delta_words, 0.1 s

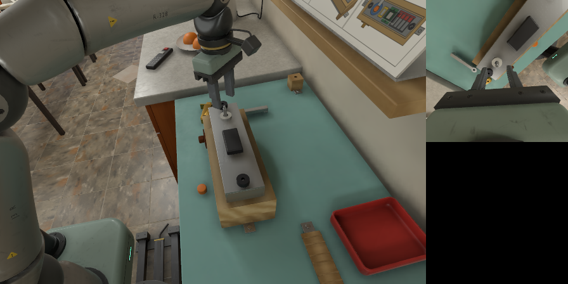R -21 343 479, 1 100 0, -61 0 -79, 43. Camera 524, -10 71 70, 99 13 0

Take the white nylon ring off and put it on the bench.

R down 8
